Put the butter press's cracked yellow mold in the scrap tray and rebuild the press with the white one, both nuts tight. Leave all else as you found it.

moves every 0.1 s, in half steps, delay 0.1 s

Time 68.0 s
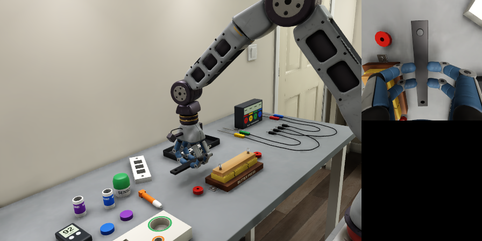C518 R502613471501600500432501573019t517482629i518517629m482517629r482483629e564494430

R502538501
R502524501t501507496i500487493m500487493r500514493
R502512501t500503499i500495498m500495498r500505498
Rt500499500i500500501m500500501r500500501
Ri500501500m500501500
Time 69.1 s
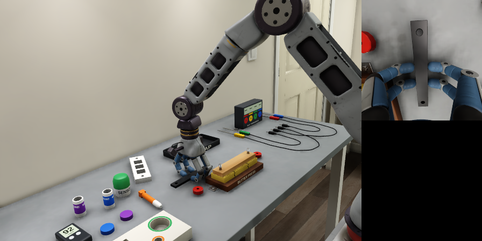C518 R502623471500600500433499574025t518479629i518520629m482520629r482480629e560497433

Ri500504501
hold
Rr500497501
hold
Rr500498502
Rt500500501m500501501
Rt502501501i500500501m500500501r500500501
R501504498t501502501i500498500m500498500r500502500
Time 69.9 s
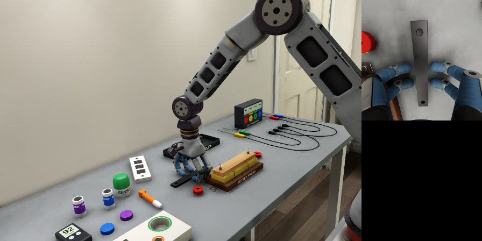C518 R502623471500600500433500574033t517475629i518524629m482524629r482476629e561497433

R500494500t501500501i500500501m500500501r500499501
R500482500t500495502i500506502m500506502r500494502
R500462500t500491503i500510503m500510503r500491503
R500452500t500492502r500492502
R500456500r500495501
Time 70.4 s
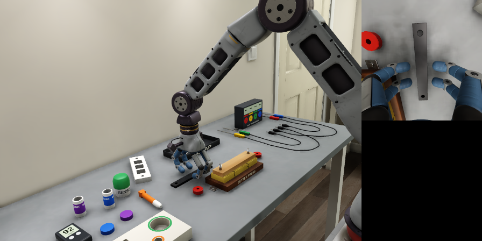C518 R502617471500600500433500574044t518470632i518529631m482530631r482471631e562496431

R500472500
R500486500
hold
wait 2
Rt500499502i500502502m500502502r500498502
Rt500491508i500511509m500511509r500489509
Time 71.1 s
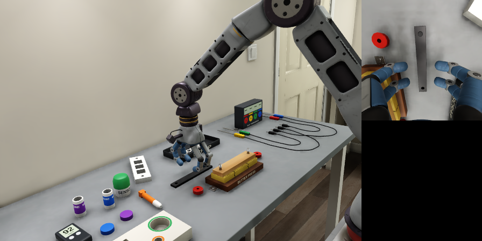C518 R502612471500600500433500574050t518467632i518533632m482533632r482467632e565493429

Rt500477514i500526514m500525514r500474514
Rt500467512i500533512m500533512r500467512
Rt500473507i500529506m500529506r500471506
Rt500482501i500517501m500518501r500483501
Rt500491500
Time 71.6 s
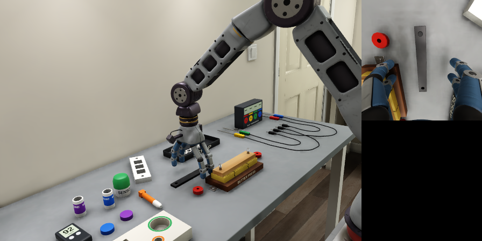C518 R502612471500600500433500574122t518432647i518570647m482570647r482430647e565493429

Rt500496499m500502500
Rr500498500
R500490500t500507500i500497500m500496500r500503500
R502476501t500510500i500493500m500493500r500506500
R507454498t500512500i500490500m500490500r500510500
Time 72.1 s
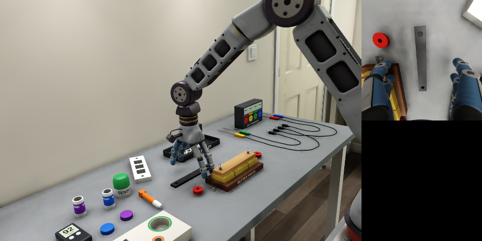C518 R502611471500600500432500574126t518430647i518572647m482572647r482429647e565493429

R518434498t500509499i500490499m500490499r500510499
R537426497t500506499i500490499m500489499r500510499
R562438494500498500500t500505500i500490500m500489500r500510500
R583458491t500505500i500489500m500489500r500510500
R594480491t500505500i500488500m500489500r500511500
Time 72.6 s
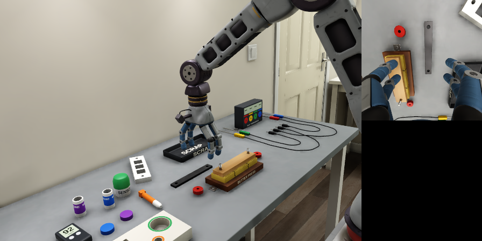C518 R512595470499600500432499573097t518443647i518556647m482556647r482445647e577486424

R595494492t500506500i500488500m500489500r500511500
R592498491t500507500i500488500m500489500r500511500
R576500493t500508500i500488500m500488500r500511500
R553500495t500508500i500495500m500495500r500505500
R531500497t500509500i500495500m500495500r500505500
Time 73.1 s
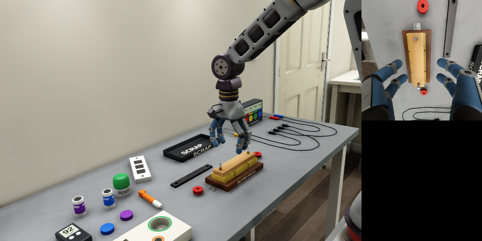C518 R534594468499600500432499573069t518454647i518538647m482539647r482461647e593479416

Rt500509500m500497500r500504500
Rt500505500r500503500
R500500500t500505500
Rt500505500i500491499m500491499r500509499
R500506500t500503500i500498500m500498500r500502500
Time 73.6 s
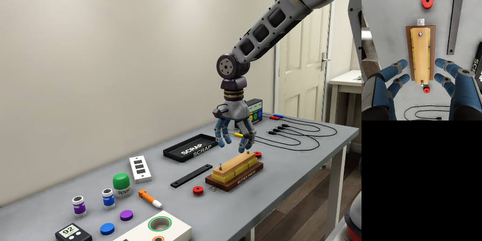C518 R537594468500600500432500573056t518464647i518535647m482535647r482465647e595479415

R500518500t500504499i500495499m500495499r500506499
R500534500t501500500i500503500m500503500r500497500
R501548498500498500500t500499500
R501548498
R501538498
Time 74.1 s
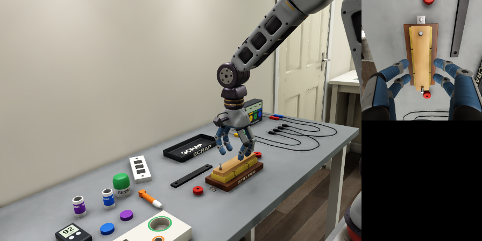C518 R537602467500600500431500573051t519466646i518533646m482533646r482467646e592480417

R500528500
R500524500
R500518500
hold
hold
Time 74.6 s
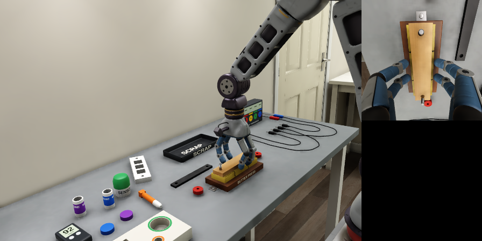C518 R537608467500600500431500573052t518466646i518534646m482534646r482466646e589481421

Rt500501500i500499500m500499500r500501500
Rt500505500i500495500m500495500r500505500
Rt500508500i500492500m500492500r500508500
hold
Rt500509498i500486497m500486497r500514497
Rt500521492i500469488m500469488r500531487
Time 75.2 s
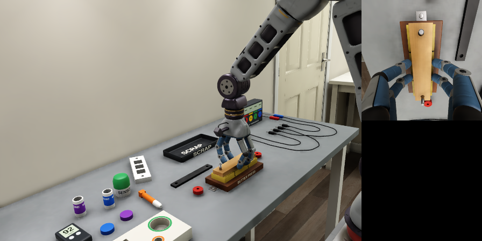C518 R537608467500600500431500573039t518473646i518528646m482528646r482472646e588481421

Rt500533484i500454475m500455475r500546474
R500500500t500535482i500453472m500453472r500548471
R500498500t500533484i500454473m500454474r500546473
R500488500i500455474m500455474r500545474
R500474500t500531485i500455475m500455475r500544475
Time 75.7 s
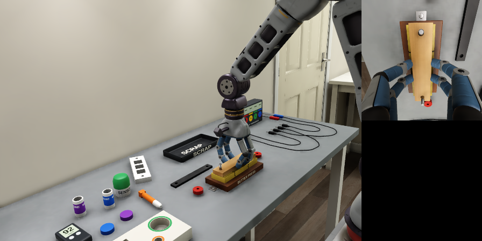C518 R537608467500600500431500573033t518476645i518525645m482525645r482476645e588481421

R500462500m500456475
R500458500
R500460500
R500470500t500530486i500456476m500456476r500543476
R500484500
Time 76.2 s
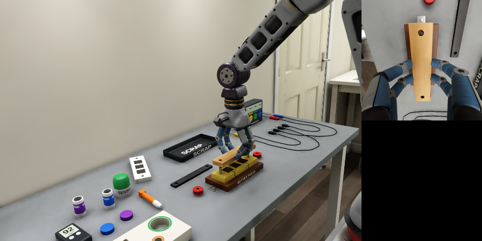C518 R537599467500600500431500573033t518476645i518525645m482525645r482476645e593479417

hold
hold
hold
R500480504
R501464515
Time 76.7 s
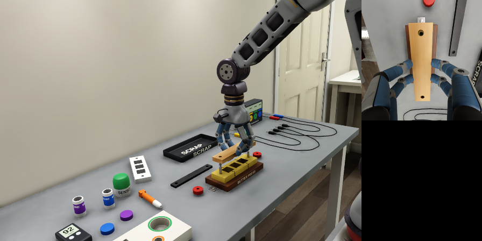C518 R537597467500600500431500573033t518476645i518525645m482525645r482476645e594479416

R500466549
R498480583
R500490605
R500498610
R502518606
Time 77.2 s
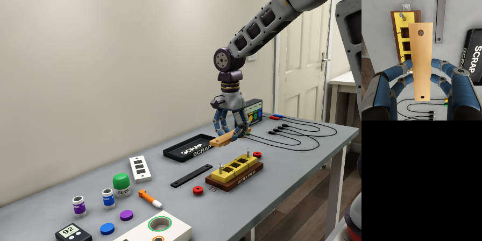C518 R537590486500600500431500573033t518476645i518525645m482525645r482476645e592481422

R500538594
R501570565
R500592532
R501592509
R499574502
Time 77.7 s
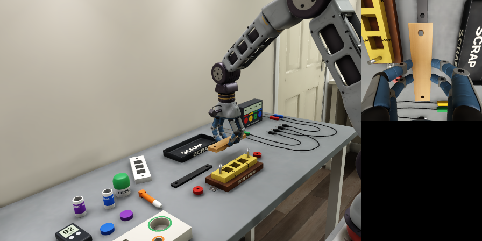C518 R537607503500600500431500573033t518476645i518525645m482525645r482476645e583489440

R498550499
R501530498t500523491i500465484m500465485r500534485
R501512498t500508498i500487497m500487497r500513497
Rt500499500i500500501m500500501r500500501
Rr500499500
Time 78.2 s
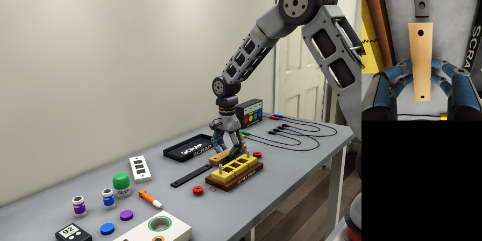C518 R537616503500600500431499573035t518475645i518525646m482525646r482475646e580493445

Ri500501500m500501500
Rt500500499r500500499
Rt500498500i500502499m500502499r500498500
Rt500494500i500506499m500506499r500494500
Rt500492501i500508500m500507500r500493500
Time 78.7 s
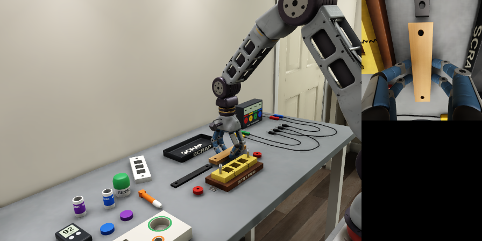C518 R537616503500600500431500573040t518472645i518528646m482528646r482472646e580493445

Rt500495502i500505501m500505501r500495501
R500500500t500498501
hold
hold
R500484500t500498500i500502500m500502500r500498500
R500464500t500495500i500505500m500505500r500495500
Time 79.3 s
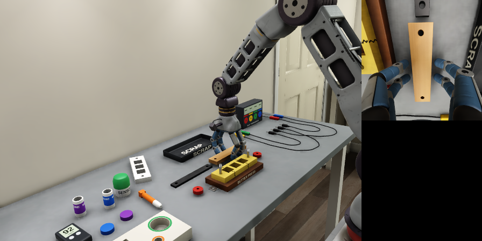C518 R537616503500600500431500573052t518466646i518534647m482534647r482466647e580493445

R498436493t500493500i500507500m500507500r500493500
R499422480
R501426453
R500446427
R499468409
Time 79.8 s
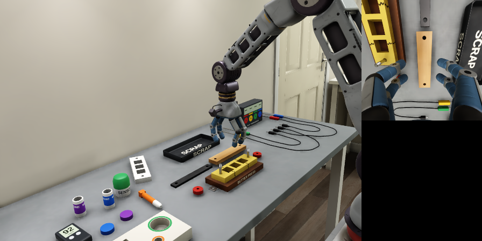C518 R537601499500600500431499573065t518459646i518540647m482540647r482460647e585487436

R500488401
R500498401
R500500408
R499500431
R500500455
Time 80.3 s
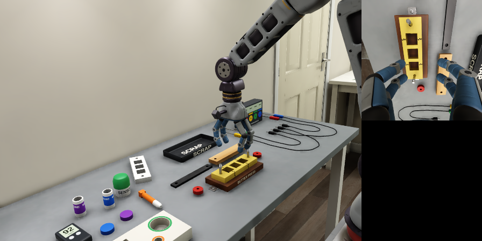C518 R537597474500600501431499573066t518459646i518541647m482541647r482459647e592480419

R500500478498502499500
hold
hold
hold
R500514500t500501500i500499500m500499500r500501500
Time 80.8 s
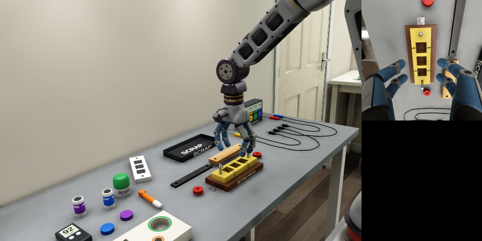C518 R537597468500600500432500573066t518459646i518541647m482541647r482459647e594479416

R500528500
R500544500500498500500
R501552498
R500550500
R500536500
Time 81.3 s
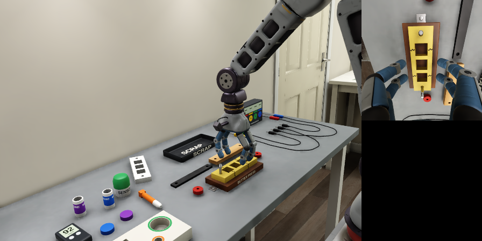C518 R537605468500600500431500573065t518460646i518540647m482540647r482460647e590481420

R500528500
R500522500
R500512500
hold
hold
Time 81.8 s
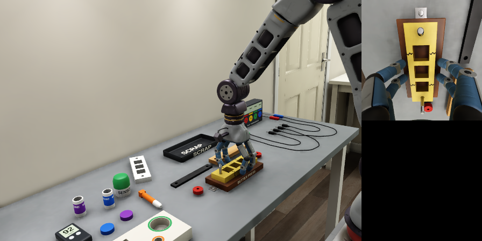C518 R537612468500600500431500573064t518460646i518540647m482540647r482460647e586483423

R500500500t500504500i500497500m500497500r500503500
Rt500505500i500495500m500495500r500505500
Ri500495500m500495500r500505500
Rt500505500i500495500m500495500r500505500
Rt500505500i500495500m500495500r500505500
Rt500501500i500499500m500499500r500501500
